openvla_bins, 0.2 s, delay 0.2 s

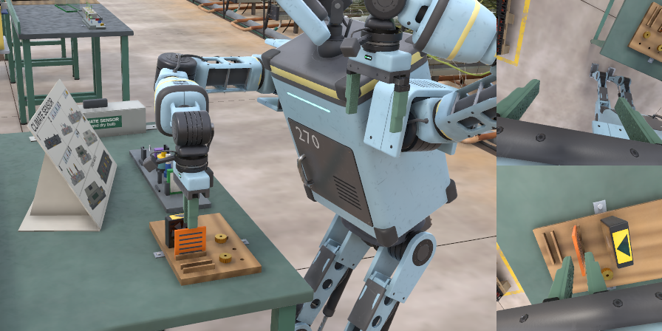R -124 117 1472, -4 93 36, -37 -35 86, 18. L 222 -88 1215, -3 93 36, -51 -33 80, 110. Base. Camera 754, 4 -93 -36

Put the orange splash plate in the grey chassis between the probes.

129 135 130 128 128 128 42 128 128 128 128 128 128 255 128 128 128
